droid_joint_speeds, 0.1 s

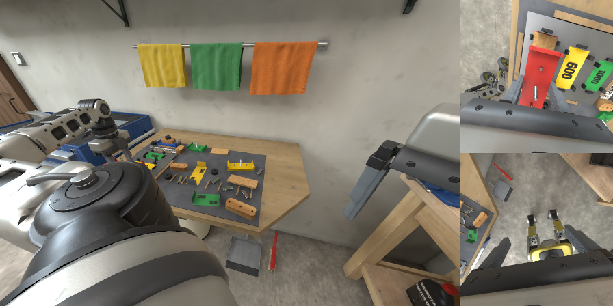R joints 120 10 -79 104 -57 97 -81, 278 29 282, 0 0 -100, 0 -100 0, 110. L joints 97 135 -89 81 88 -96 77, 18 681 86, 4 -5 -100, 76 65 0, 49. Torso joints 419. Base. Head 56 32. Camera 90 74 433, 47 70 -54, 83 -56 0

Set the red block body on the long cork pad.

[0.00, 0.00, 0.00, 0.00, 0.00, 0.00, 0.00, 0.00, 0.04, -0.04, -0.11, -0.24, -0.03, 0.09, -0.19, 0.63, 0.000, 0.000, 0.000, 0.00, 0.00, 0.00]
